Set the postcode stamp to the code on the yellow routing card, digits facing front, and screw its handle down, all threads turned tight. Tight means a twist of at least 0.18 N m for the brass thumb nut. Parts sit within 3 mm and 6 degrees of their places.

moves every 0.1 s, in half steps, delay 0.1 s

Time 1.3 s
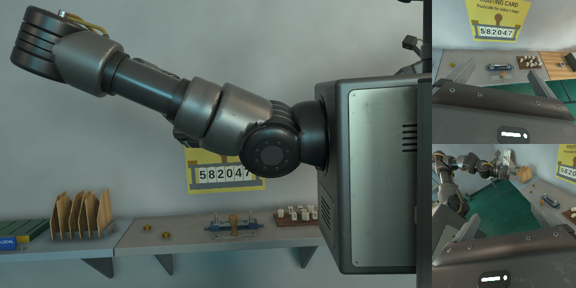C507 R580506449406529519524518595110e704464431 L493533494524550583596502471110e435476393

hold
R500494500 L500494500
R500484500e500484500 L500484500e500484500
R500466500e500466500 L500466500e500468500
R500452498e500454498 L500452500e502454500
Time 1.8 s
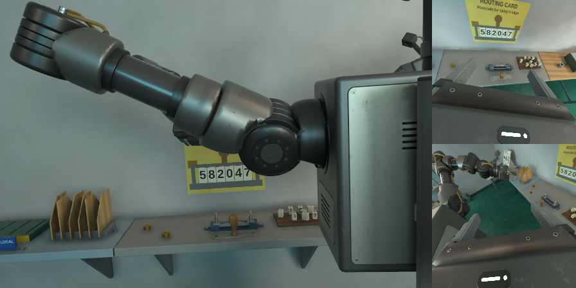C507 R580504449406529519524518595110e704462431 L493531495524550583596502471110e435474393

R500446498e501452494 L500446498e504448496
R502452500e502456496 L500452498e502452498
R502456500e502456498 L502454500e500456500
R500460500e500458502 L502460502e498458502
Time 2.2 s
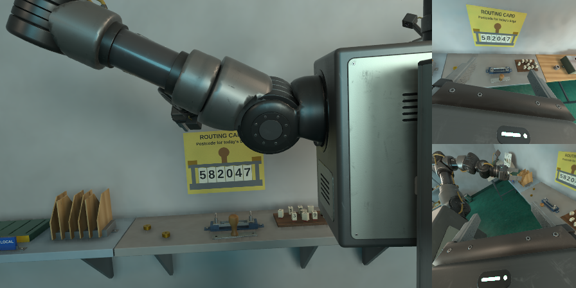C507 R580494449406529519524518595110e705453430 L493520494524550583596502471110e436464392

R500456502e500458500 L500458500e500456500
R500456502e500456500 L500456500e500456500
R500458500e500456502 L500456500e498458500
R500468498e497462508 L500466500e494466505
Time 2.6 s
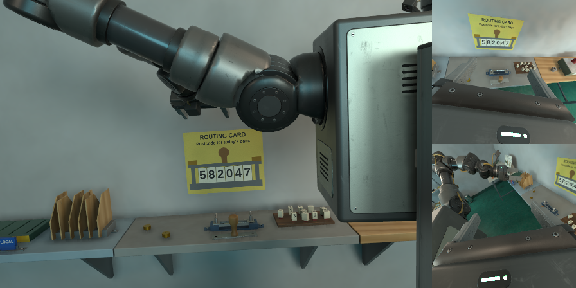C507 R580485449406529519524518595110e705444430 L493512494524550583596502471110e436455393

R500480500e499476508 L500482500e494480505
R500494500 L500496500
hold
hold
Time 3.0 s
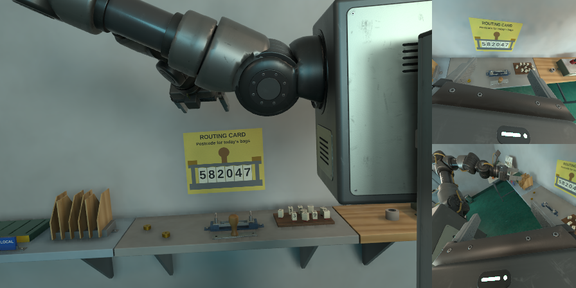C507 R580482449406529519524518595110e704439431 L493509494524550583596502471110e435451394

hold
hold
B506500500
B518500500
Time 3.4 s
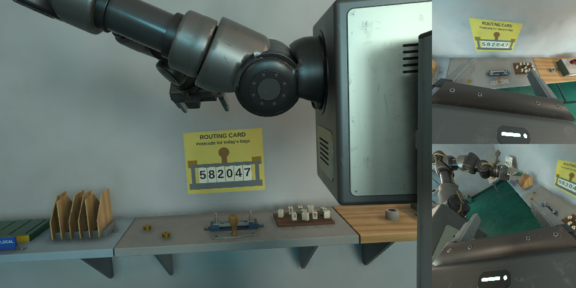C507 R580481449406529519524518595110e705439431 L493508494524550583596502471110e435451393

B534500500
B547500500
B555500500
B555500500
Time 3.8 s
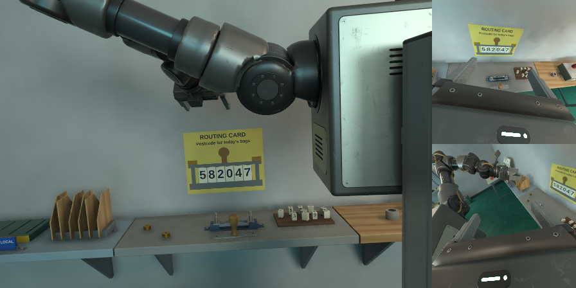C507 R582481463406529519525518595110e706439443 L494508509524549583596502471110e437451406

B550500500
B538500500
B523500500
hold
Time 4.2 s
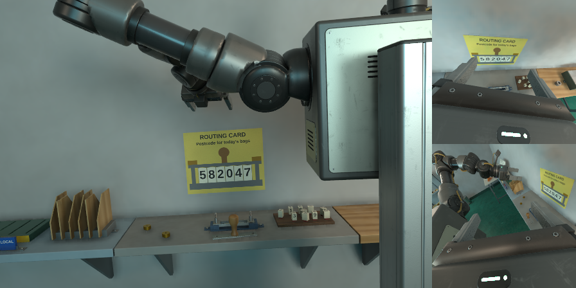C507 R585482484406529518524518595110e708439464 L497509530524550583596502471110e439451426

hold
hold
hold
hold
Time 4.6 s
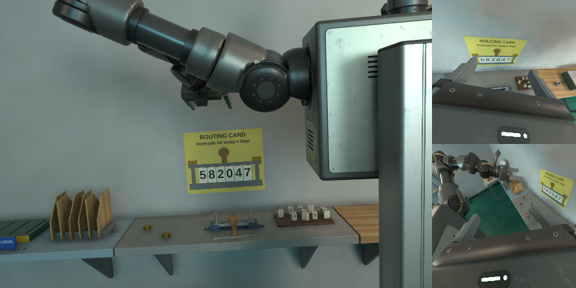C507 R584481483406529519524518595110e709439466 L497508528524550583596502471110e439451428

hold
hold
hold
hold
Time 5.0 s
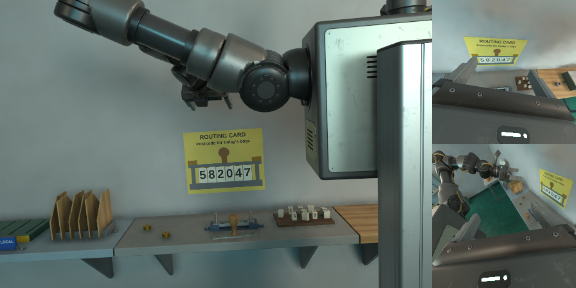C507 R585481484406529519524518595110e709439466 L497508530524550583596502471110e439451428

hold
hold
L498502502
L496506504500500498500
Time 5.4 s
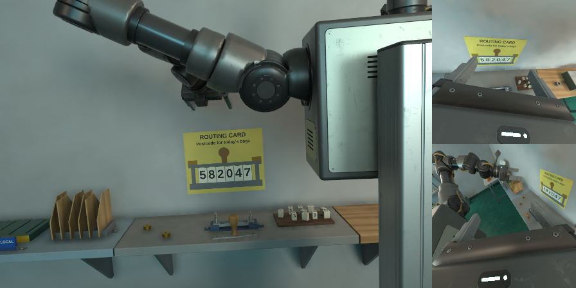C507 R584481484406529519524518595110e709439466 L497508529524550583596502471110e439451428

L490512505500498496500
L485520510497498494500e482538504
L481530514497498492500e477556507
L482542520497498490500e473568513
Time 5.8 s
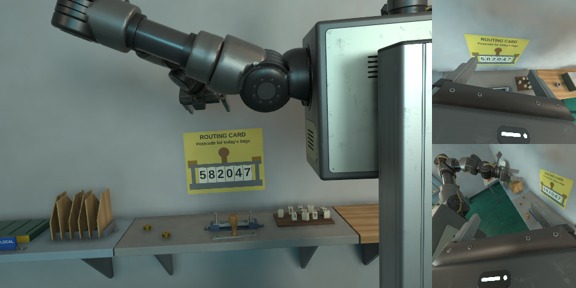C507 R585481483406529519524518595110e709439466 L495511531525550583596498472110e437455428

L485554524495498489500e474578521
L495564527493502487500e477590531
L507574529491504487500e480602540
L522586534489508487500e485606550
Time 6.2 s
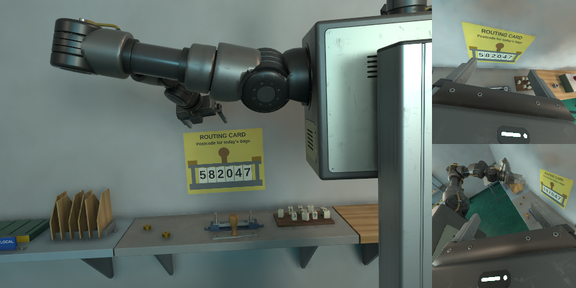C507 R584481483406529519524518595110e709439466 L492523536530551581595489472110e432471432

L542594536489512489500e493606563
L562598537487518491500
L585600537485522492500e516604591
L602600533485528496500e529594597
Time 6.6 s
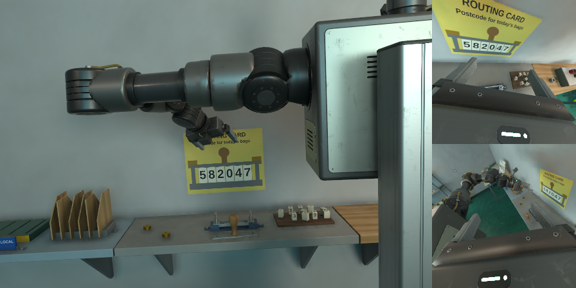C507 R584481483406529519525518595110e709439466 L502543543542555572591479464110e431493445

L620590529488532499500e542580606
L635588521488536503500e555574613
L642578515491540507500e567556617
L644570506493542511500e575538616
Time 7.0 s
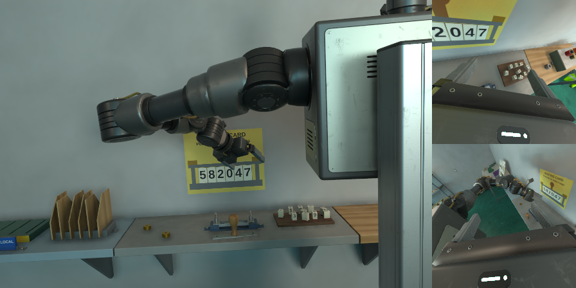C507 R584481483406529519525518595110e709439466 L528562549557561555580475445110e440511467

L639560501498544514500e583520614
L630552494500544518500e588508607
L616544491500542520500e589498597
L603538489502540522500e590488589
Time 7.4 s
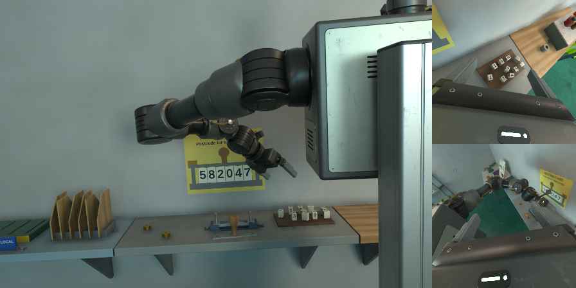C507 R584481484406529519525518595110e709439466 L556574548564569535561482423110e456516490

L585532491504536522500e585480575
L571526490506534521500e579476564
L555522492506528519500e570476551
L544518493506524519500e565476543
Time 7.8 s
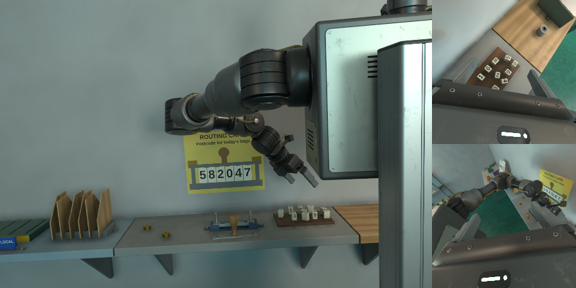C507 R585481484406529519525518595110e709439466 L573581546560577521542492409110e474513506

L532512497506520515500e552478533
L522508498503514512500e537482522
L512504499503508508500e524488514
L506502499
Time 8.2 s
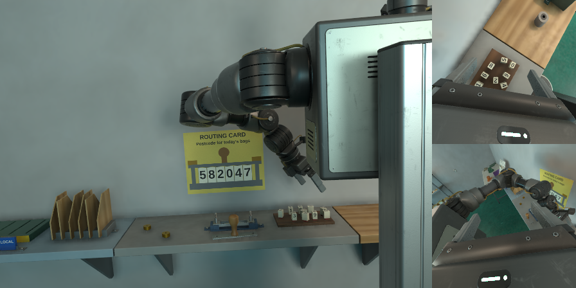C507 R585481484406529519524518595110e709439466 L579583545554583516530499405110e485509512

hold
hold
hold
hold
R500486500 L510512501500500500460
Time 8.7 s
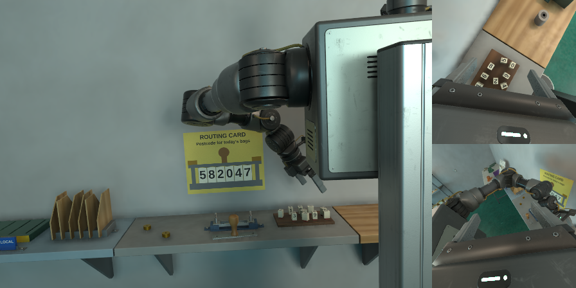C507 R584481483406529519524518595110e709439466 L579583546554583517530500404110e487508513

R500470500 L523528504500500500460
R500448498 L537550508500500500460
R502434498 L545566509500500500460
R502440498e504472461 L541560508500500500460
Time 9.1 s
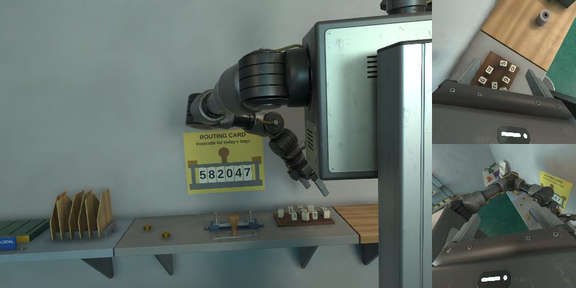C507 R584476483406529519524518595110e709436462 L584589547554583517530500404093e491512514

R500458500e501480474 L529542505500500500460
R498478500e499490488 L514520502500500500462
Re500496496
hold
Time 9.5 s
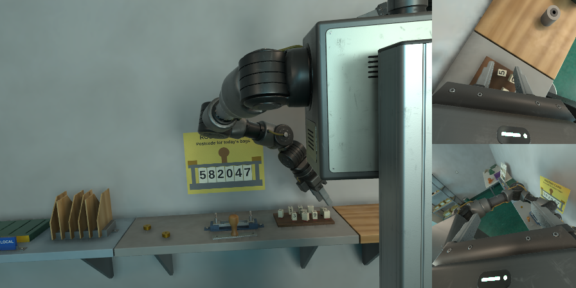C507 R585466483406529519524518595110e710432456 L590598548553583516529500404035e499518515

hold
hold
hold
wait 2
L498506500
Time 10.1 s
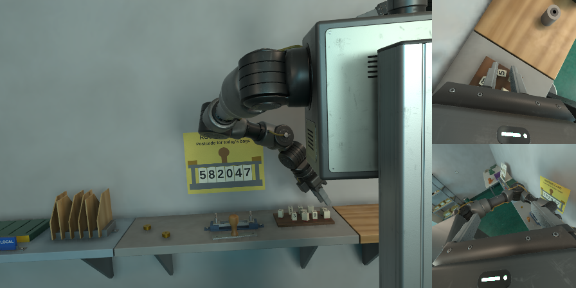C507 R585466483406529519524518595110e710432456 L590598548553583516529500404026e499518515

L500512502
L500520500
L500524500
L500524500
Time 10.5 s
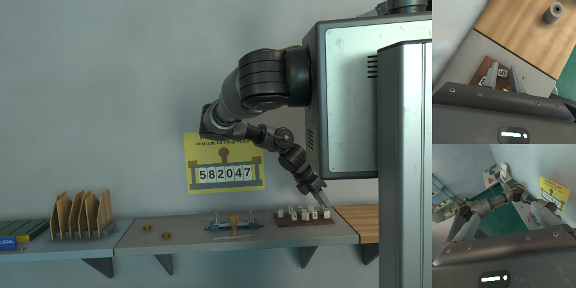C507 R585466483406529519524518595110e710432456 L590601548553583516529500404026e499520515

L500518500500502500497
hold
L500502498
hold
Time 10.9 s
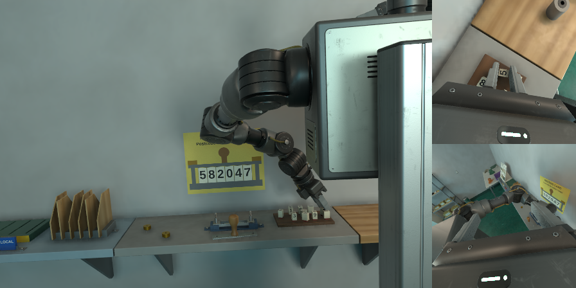C507 R584466483406529519524518595110e710432456 L590604548554583515528500404023e500522515

L500500498502498500491
hold
L500500500500500500500
L500500500
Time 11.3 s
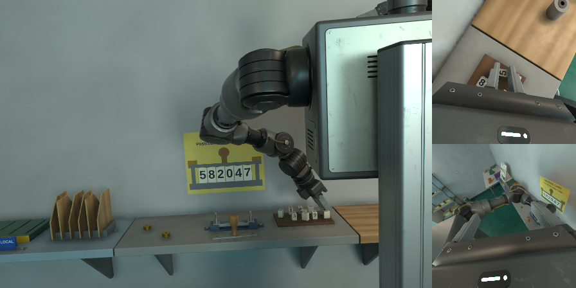C507 R585466483406529519524518595110e710432456 L590604548554583517529500404019e500522514

L500500500500500500493
hold
L500500500500500500504
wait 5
L498492500
L494480499
L474466497500504500500
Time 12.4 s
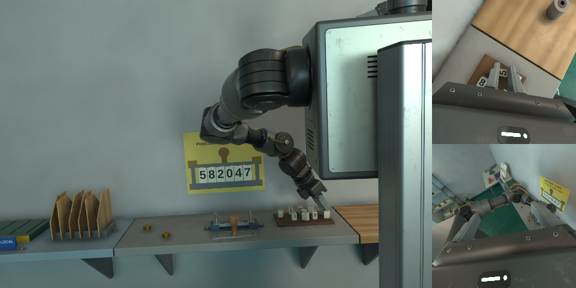C507 R585466483406529519524518595110e710432456 L590604548553583516529500404019e500522515

L449460494500506500500
L419462491500508500500
L398472489498512500500
L384480489498514500500
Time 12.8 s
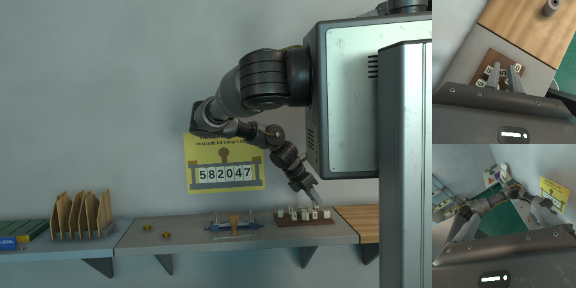C507 R585466483406529519524518595110e710432456 L580597547554583515526501403019e490516513

L380488487498514500500
L382490487500512500500e419472455
L382490487500512500500e427470456
L384490487500512500500
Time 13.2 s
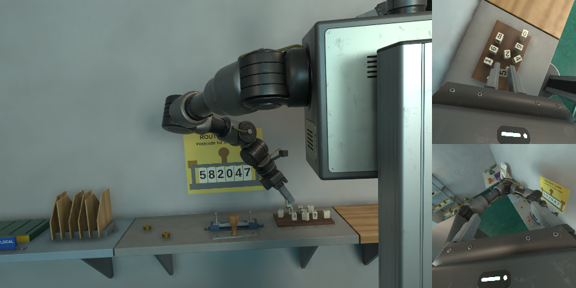C507 R584466483406529519524518595110e710432456 L556593544555583509517500401019e471511504

L382490487500514500500
L382492487500514500500
L380498487498512500500
L384508487498512500500
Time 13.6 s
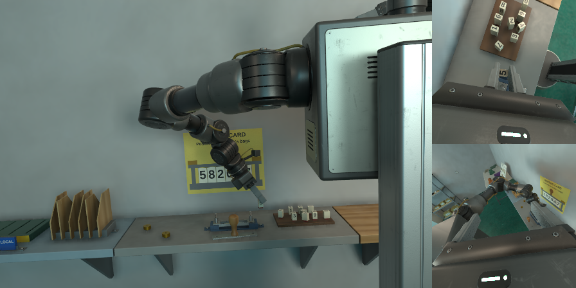C507 R584466483406529519524518595110e710432456 L532591542556583505507501400019e458505494

L388520488500512500500
L406532490500510500500
L425538492500508500500
L453532495
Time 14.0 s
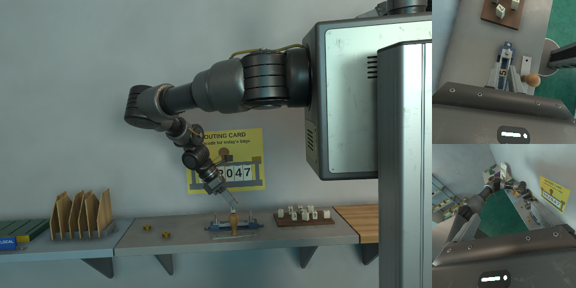C507 R584466483406529519524518595110e710432456 L509595540556583500499500400019e452505488

L478522498500502502500
hold
hold
hold
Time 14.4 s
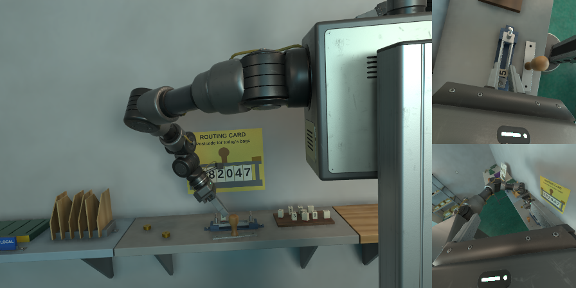C507 R584466483406529519524518595110e710432456 L502600539556583498497500400019e452506488

L500500500
hold
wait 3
L500504500
L498508500
